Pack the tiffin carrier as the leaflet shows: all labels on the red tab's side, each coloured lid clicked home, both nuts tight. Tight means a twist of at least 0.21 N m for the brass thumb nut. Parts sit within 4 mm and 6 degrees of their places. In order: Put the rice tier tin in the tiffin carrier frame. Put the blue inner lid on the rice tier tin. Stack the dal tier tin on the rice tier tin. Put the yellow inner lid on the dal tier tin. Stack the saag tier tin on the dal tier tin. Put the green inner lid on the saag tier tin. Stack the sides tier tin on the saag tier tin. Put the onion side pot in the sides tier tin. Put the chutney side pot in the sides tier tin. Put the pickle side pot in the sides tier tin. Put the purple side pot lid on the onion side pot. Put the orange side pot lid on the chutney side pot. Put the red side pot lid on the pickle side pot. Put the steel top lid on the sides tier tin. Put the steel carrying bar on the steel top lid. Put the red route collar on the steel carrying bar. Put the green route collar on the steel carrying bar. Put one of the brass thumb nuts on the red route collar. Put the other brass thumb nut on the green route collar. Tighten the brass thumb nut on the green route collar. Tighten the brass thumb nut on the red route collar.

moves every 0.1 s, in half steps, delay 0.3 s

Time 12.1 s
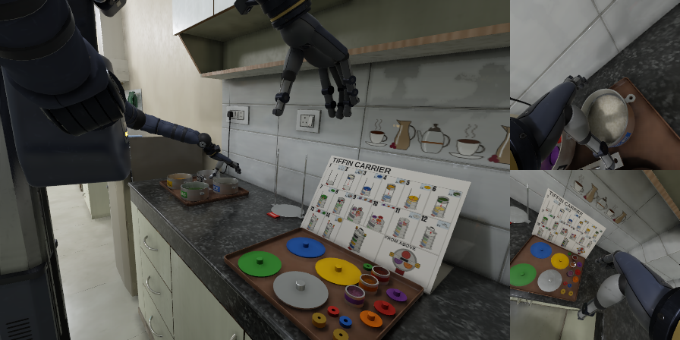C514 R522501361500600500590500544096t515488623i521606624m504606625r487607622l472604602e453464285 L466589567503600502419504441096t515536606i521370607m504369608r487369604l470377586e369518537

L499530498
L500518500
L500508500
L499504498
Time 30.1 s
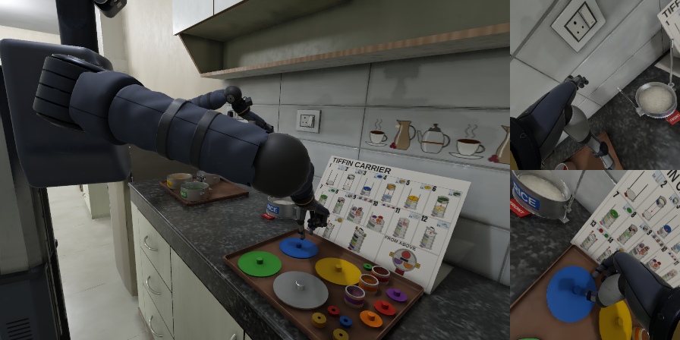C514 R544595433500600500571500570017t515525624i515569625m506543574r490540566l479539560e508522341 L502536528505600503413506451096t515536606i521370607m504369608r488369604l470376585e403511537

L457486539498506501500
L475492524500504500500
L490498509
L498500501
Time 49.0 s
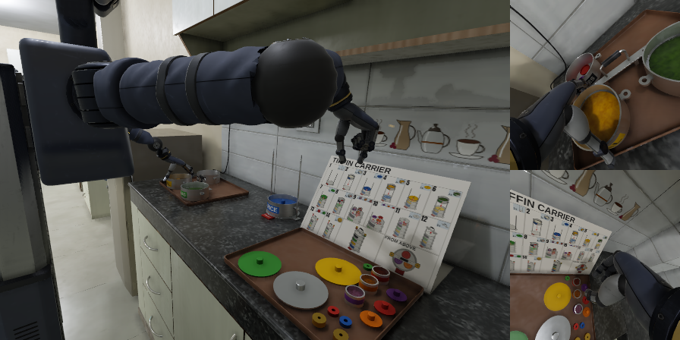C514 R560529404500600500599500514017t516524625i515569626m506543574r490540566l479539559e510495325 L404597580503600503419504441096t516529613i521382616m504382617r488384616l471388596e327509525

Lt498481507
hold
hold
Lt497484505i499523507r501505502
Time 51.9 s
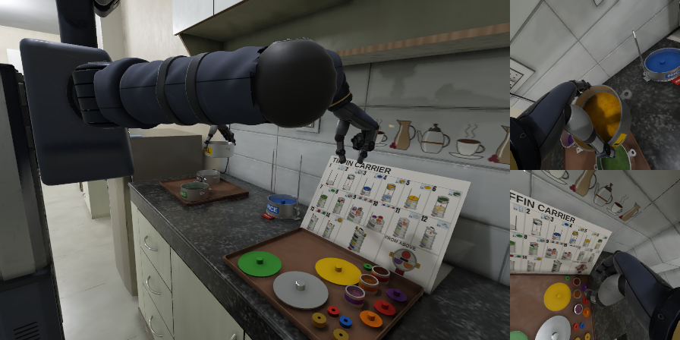C514 R561529404500600500599500514017t516524625i515569626m506543574r490540566l479539559e510495325 L466542531504600503420505440096t517524617i522384618m504385620r487388618l472393600e368515536

L597462452
L597464454t494488504i498526507r503511503
L597466454502498499500
L600468457
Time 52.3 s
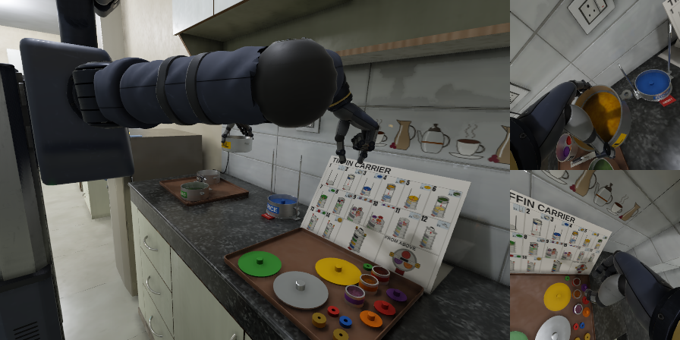C514 R561529404500600500599500514017t516524625i515569626m506543574r490540566l479539559e510495325 L486534520504600503420505440096t518524617i522384618m504385620r487388618l472393600e392512533

L603470459e593466440
L603476461e584462437
L600482464
L587498471
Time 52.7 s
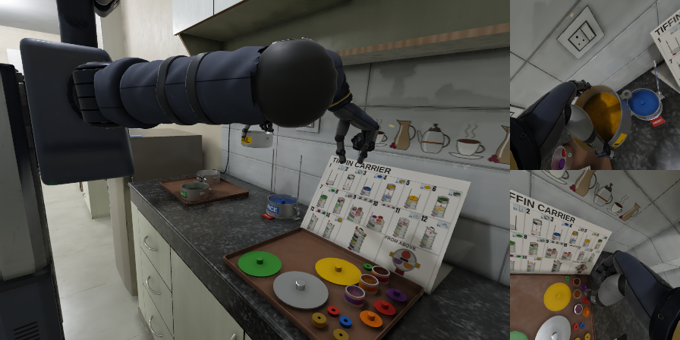C514 R561529404500600500599500514017t516524625i515569626m506543574r490540566l479539559e510495325 L507527511504600503420505440096t517524617i522384618m504385621r488388618l472393600e414507523

L573514477t493487504m501513502
L542542488
L518562497
L501558504
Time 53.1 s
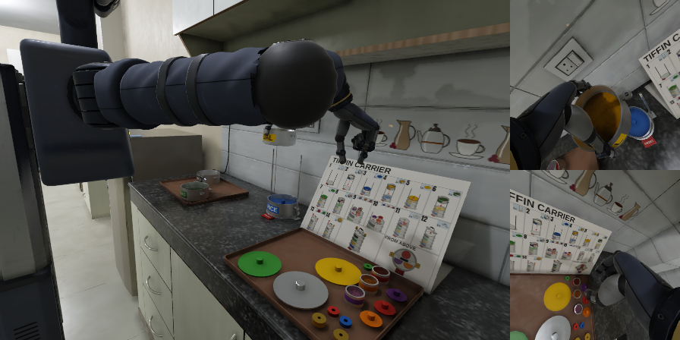C514 R561529404500600500599500514017t516524625i515569626m506543574r490540566l479539559e510495325 L528524503503600503420505440096t517524617i522384618m504385621r488388618l472393600e432500508

L497540503
L498520501
L499508498
hold
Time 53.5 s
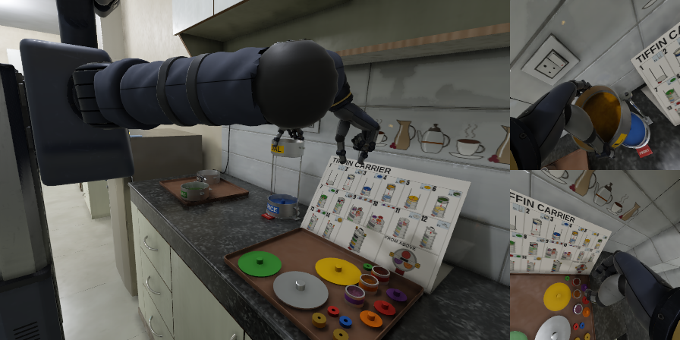C514 R561529404500600500599500514017t516524625i515569626m506543574r490540566l479539559e510495325 L534535501504600504420505440096t517524617i522384618m504385620r488388618l472393600e435505504

hold
hold
Li498526507r503510503
hold
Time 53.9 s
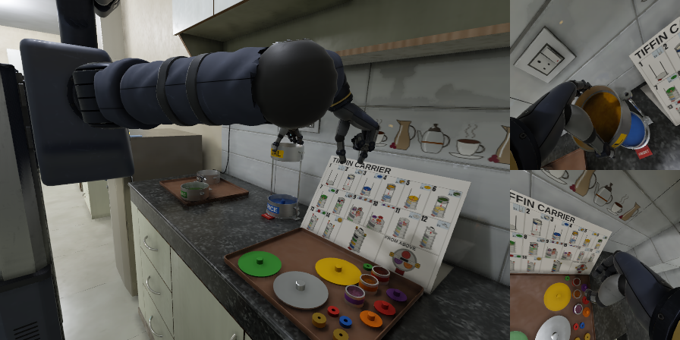C514 R561529404500600500599500514017t516524625i515569626m506543574r490540566l479539559e510495325 L535539501504600504420506440096t517524617i522384618m504385620r488388618l472393600e435507504

hold
hold
hold
L496496501
hold
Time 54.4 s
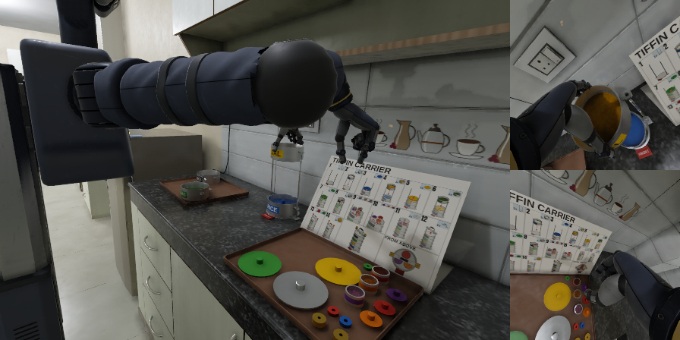C514 R561529404500600500599500514017t516524625i515569626m506543574r490540566l479539559e510495325 L534539501504600504420506440096t517524617i522384618m504385620r488388618l472393600e435507504

L498496499
hold
hold
Li497527507
L498498501499500498500
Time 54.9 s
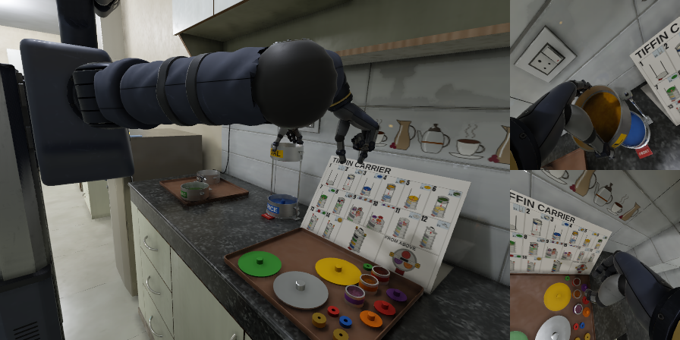C514 R561529404500600500599500514017t516524625i515569626m506543574r490540566l479539559e510495325 L534538502504600504420506440096t517524617i522384618m504385620r488388618l472393600e435507504

L496502499
L496508499499498498500
L498512501
L498514501
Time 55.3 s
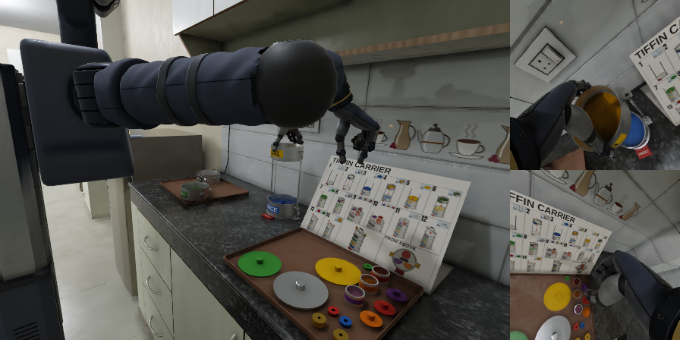C514 R561529404500600500599500514017t516524625i515569626m506543574r490540566l479539559e510495325 L534539501505600503420506440096t517524617i522384618m504385620r488388618l472393600e435507504

L498512501
L498508501
hold
hold
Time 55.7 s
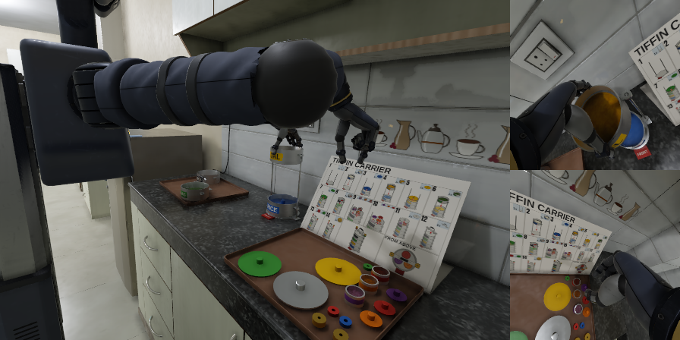C514 R561529404500600500599500514017t516524625i515569626m506543574r490540566l479539559e510495325 L534542501505600503421506439096t517524617i522384618m504385620r488388618l472393600e434509505

hold
L499510498
L499528498e496508501
L498552499
L498566501
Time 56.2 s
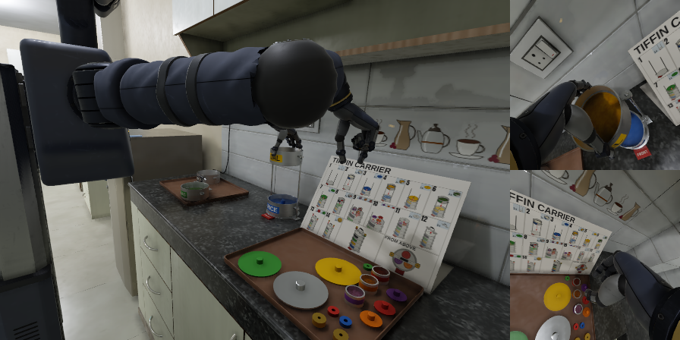C514 R561529404500600500599500514017t516524625i515569626m506543574r490540566l479539559e510495325 L534543501506600503421506439096t517524617i522384618m504385620r488388618l472393600e434510505

L498582501
L498584501
L498584499t495487504m501514503r503510503
L499580498
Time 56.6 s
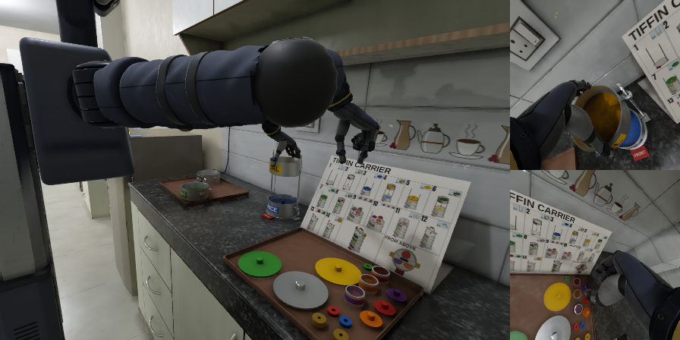C514 R561529404500600500599500514017t516524625i515569626m506543574r490540566l479539559e510495325 L534555501506600503421506439096t516524617i522384618m504385620r488388618l472393600e433515505

L498566499e497526490
L498550499e498518492
L498532501e498512494
L499520498
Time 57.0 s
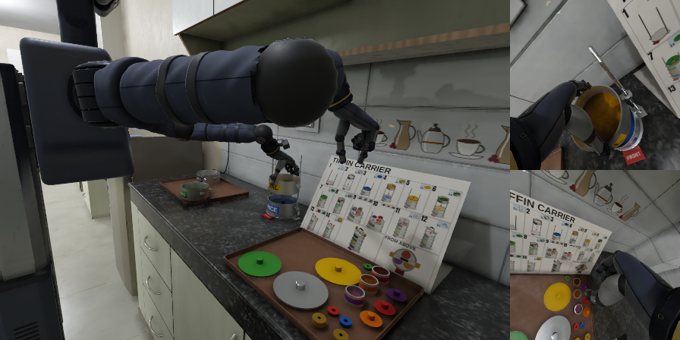C514 R561529404500600500599500514017t516524625i515569626m506543574r490540566l479539559e510495325 L534574501505600503421506439096t516524617i522384618m504385621r488387618l472393600e432524502

L499512498
L499510498
L498506501
hold
